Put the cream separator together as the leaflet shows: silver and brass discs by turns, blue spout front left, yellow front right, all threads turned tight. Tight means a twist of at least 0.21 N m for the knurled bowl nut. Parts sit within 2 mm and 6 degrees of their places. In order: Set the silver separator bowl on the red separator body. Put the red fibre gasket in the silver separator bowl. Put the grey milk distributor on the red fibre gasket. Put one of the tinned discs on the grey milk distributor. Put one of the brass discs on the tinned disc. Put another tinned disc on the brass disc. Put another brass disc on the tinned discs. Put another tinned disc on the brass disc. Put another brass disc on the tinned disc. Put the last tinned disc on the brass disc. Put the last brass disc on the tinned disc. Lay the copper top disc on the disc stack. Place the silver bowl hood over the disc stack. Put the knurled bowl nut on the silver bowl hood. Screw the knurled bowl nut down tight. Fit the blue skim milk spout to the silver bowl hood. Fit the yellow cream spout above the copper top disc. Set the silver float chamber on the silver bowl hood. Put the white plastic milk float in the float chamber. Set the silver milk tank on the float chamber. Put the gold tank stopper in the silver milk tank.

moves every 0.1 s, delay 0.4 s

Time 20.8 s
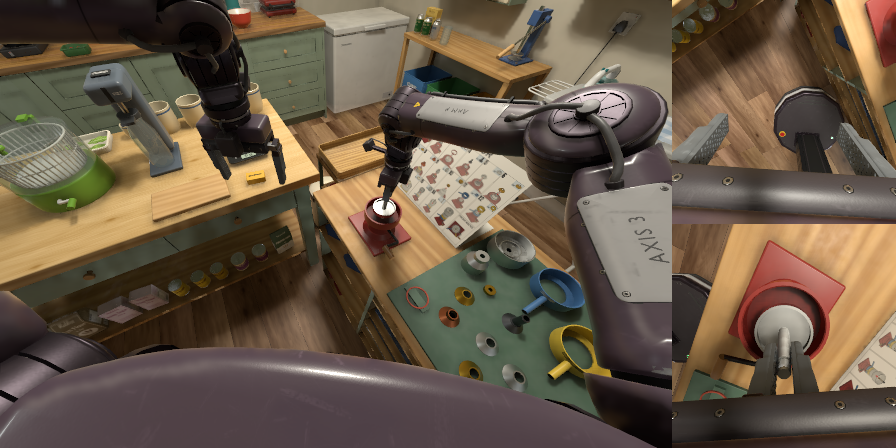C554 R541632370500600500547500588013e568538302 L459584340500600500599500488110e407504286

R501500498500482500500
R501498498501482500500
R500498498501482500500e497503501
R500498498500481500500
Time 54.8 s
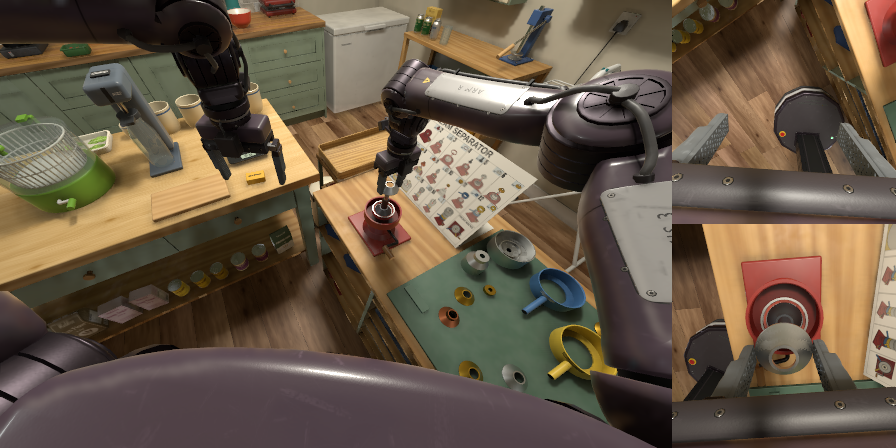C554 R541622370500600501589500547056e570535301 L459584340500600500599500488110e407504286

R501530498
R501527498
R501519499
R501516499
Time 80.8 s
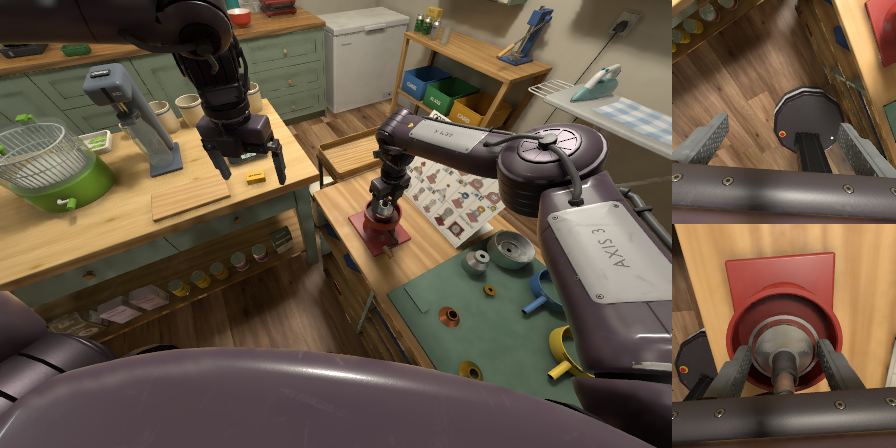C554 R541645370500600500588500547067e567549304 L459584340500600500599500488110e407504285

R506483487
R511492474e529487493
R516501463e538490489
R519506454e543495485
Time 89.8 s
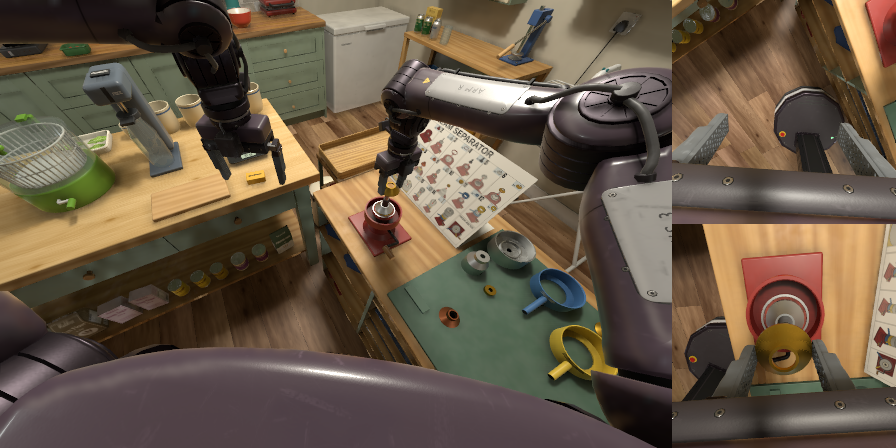C554 R541622369500600499589500546055e570534301 L459584340500600500599500488110e407504285

hold
R501500498
R502500497
hold
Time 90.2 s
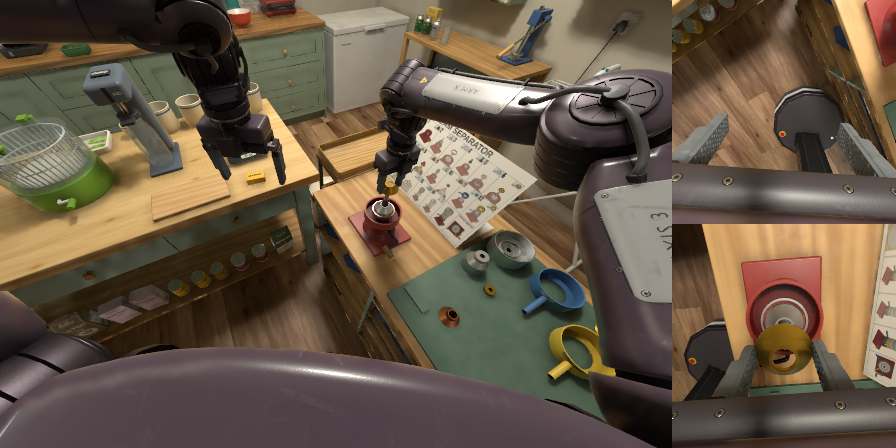C554 R541621370500600500589500546055e568535302 L459584340500600500599500488110e407504285

hold
hold
hold
R501503498
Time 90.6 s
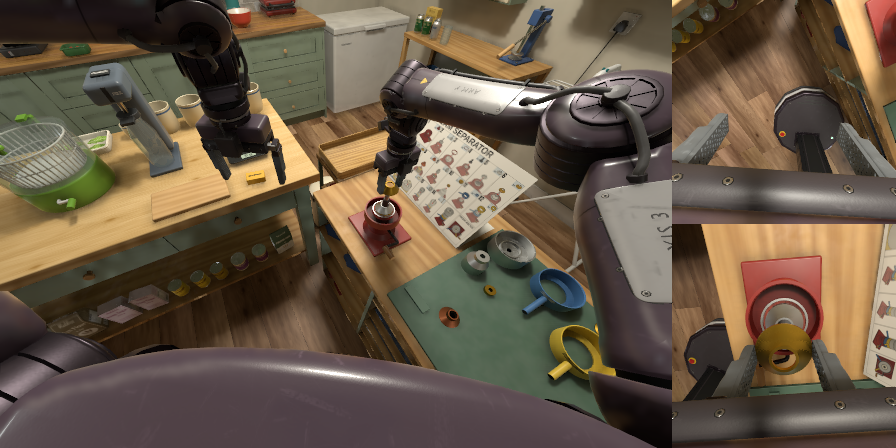C554 R541622370500600500589500546055e569535301 L459584340500600500599500488110e407504285

R501509497
R501519497
R501527498
R501525499
R501518498
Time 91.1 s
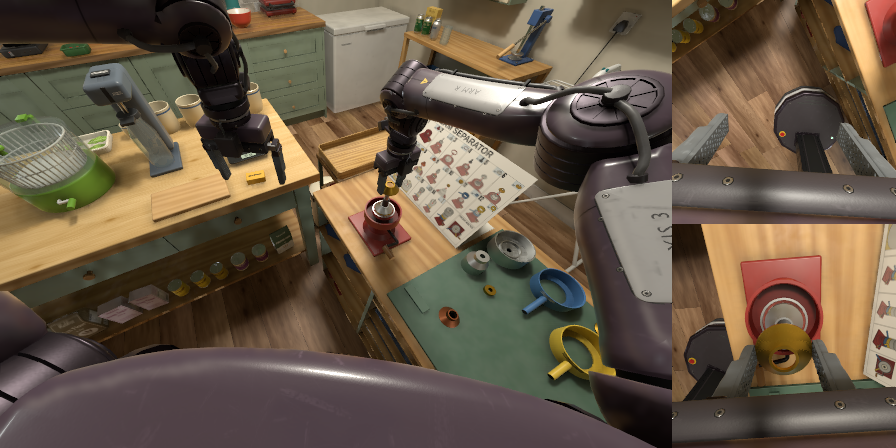C554 R541622370500600500589500546055e569535302 L459584340500600500599500488110e407504285

R501514498
R501514498
R501514497
R501513498
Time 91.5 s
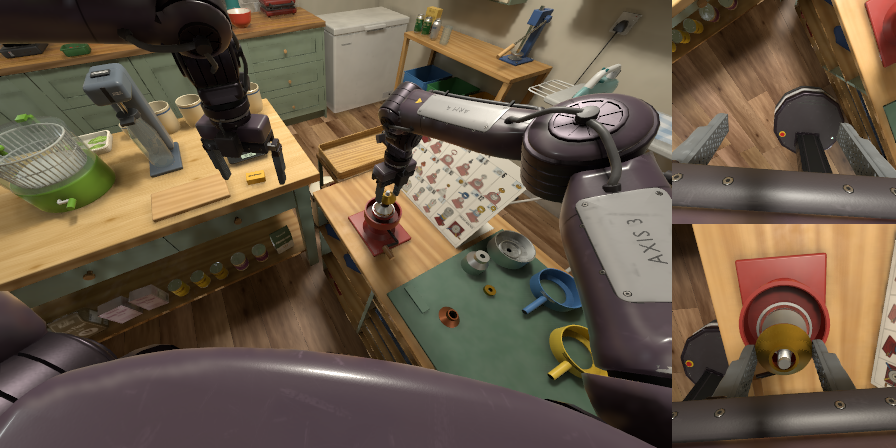C554 R541632370500600500589500546055e569541303 L459584340500600500599500488110e407504285

R501511498
R501507498
R501503498
R501501498
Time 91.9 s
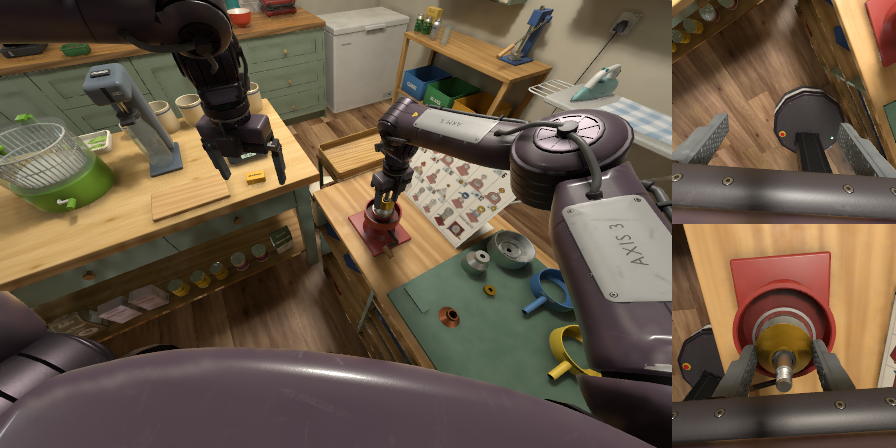C554 R541639370500600500589500546055e568545303 L459584340500600500599500488110e407504285

hold
hold
hold
hold
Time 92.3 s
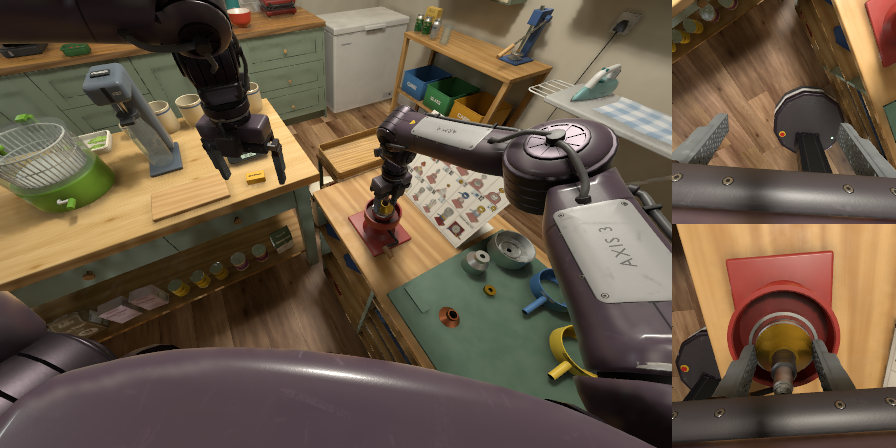C554 R541643370500600500589500546055e568547303 L459584340500600500599500488110e407504285

hold
R500499497
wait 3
R501499498500500500512
hold
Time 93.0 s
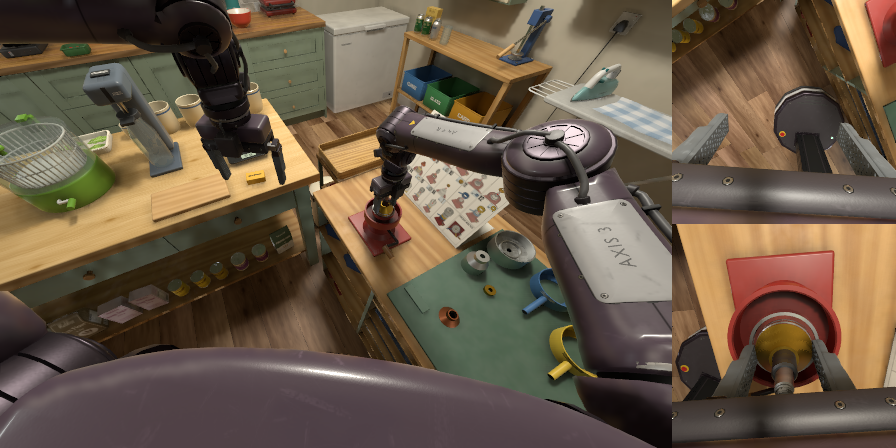C554 R541643370500600500589500546055e568548303 L459584340500600500599500488110e407504285

hold
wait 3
R502494497
R502484495
R506483487e514484496
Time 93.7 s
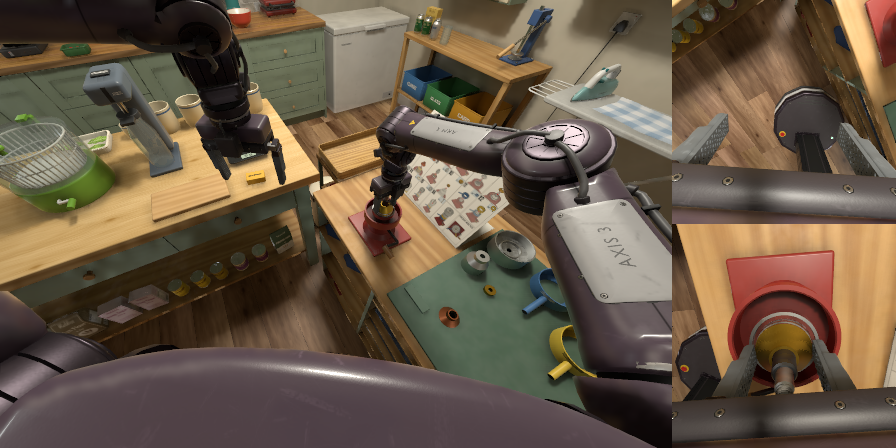C554 R541643370500600500589500546062e568548303 L459584340500600500599500488110e407504285

R511490475
R517499464
R520505456
R521508451
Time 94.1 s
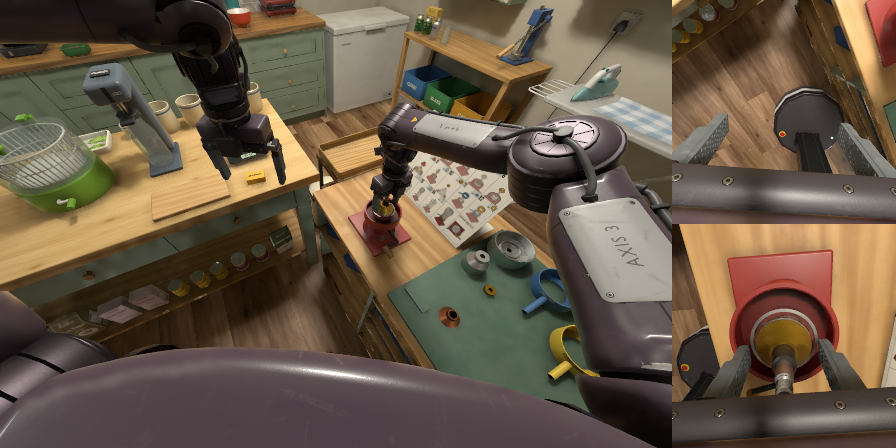C554 R541640369500600500589500546067e569545303 L459584340500600500599500488110e407504285

R521508450
R521508450500500500505e536499478
R521508451e532498477
R521508451
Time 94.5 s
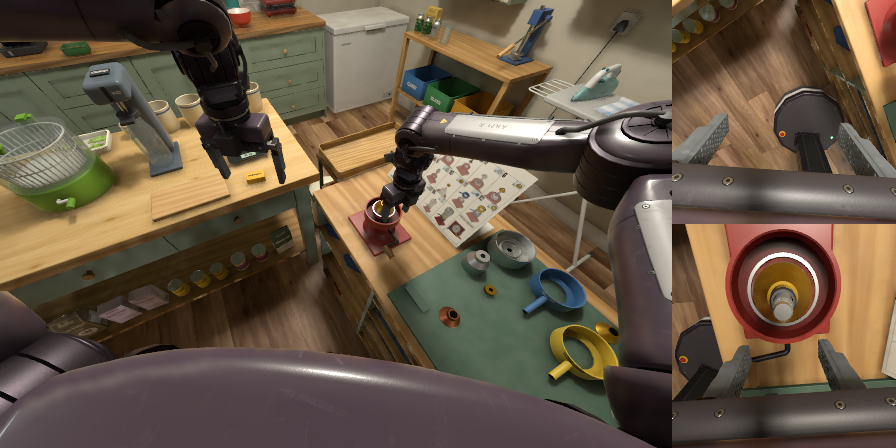C554 R548639355500600500589500546067e587540297 L459584340500600500599500488110e407504285

R521509450
R521508451
R520508451
R520508451e528515463
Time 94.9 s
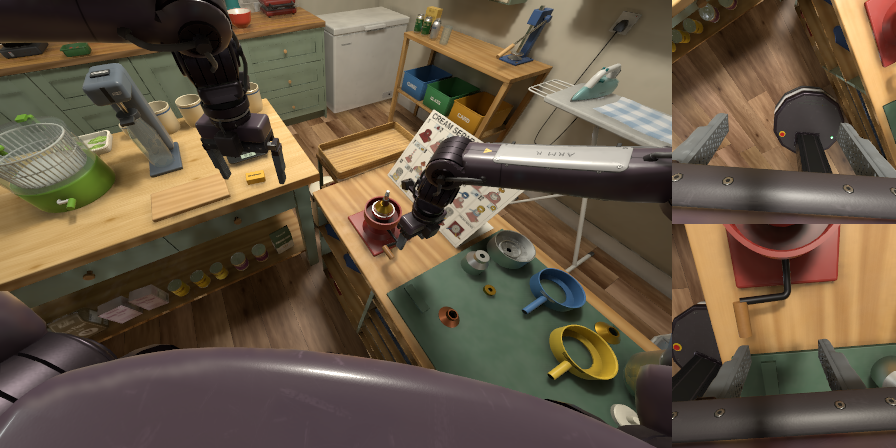C554 R557643333500600501589499546067e604539287 L459584340500600500599500488110e407504286

R521509451e526515460
R521509450e523515456
R520508450e521517450
R521508451e517516444
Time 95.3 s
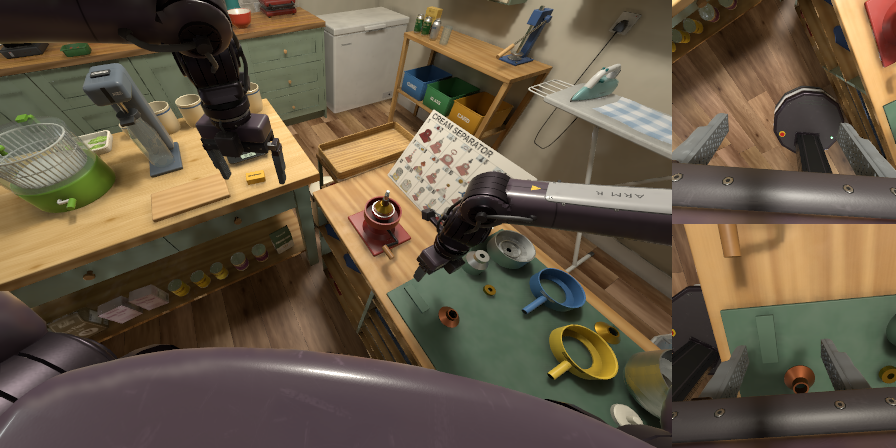C554 R566646312500600501589499546072e618542273 L459584340500600500599500488110e407504286

R521508452e512515438
R520509451
R520509451
R520508451
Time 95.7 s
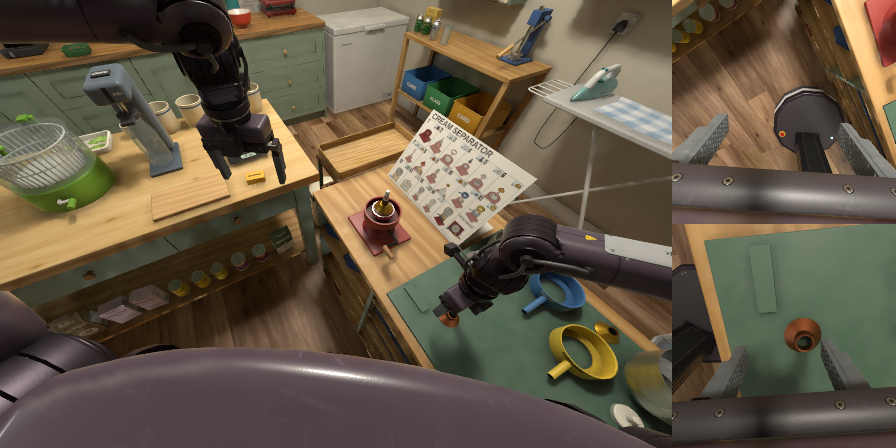C554 R575651290500600501589500546072e629550251 L459584340500600500599500488110e407504286

R520508451e483495427
R520508451
R521508451
R520508451
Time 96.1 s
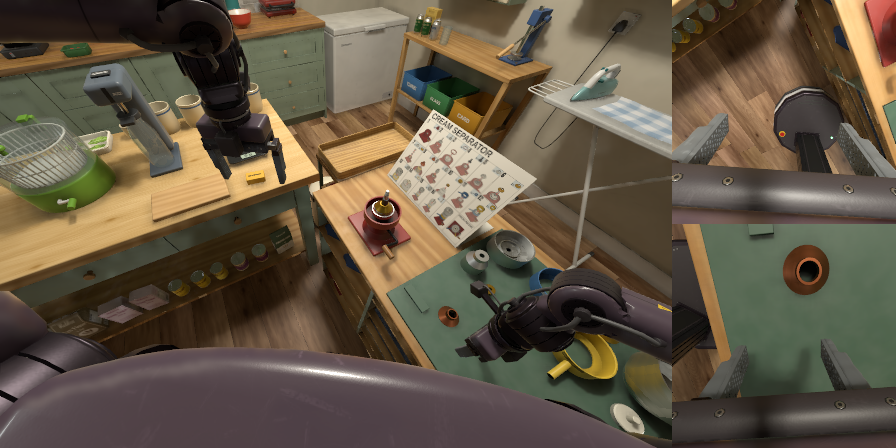C554 R584654269500600500589500546072e632555221 L459584340500600500599500488110e407504286

R520508451
R518507457e471473472
R514506466e487472493
R509504478e498478504
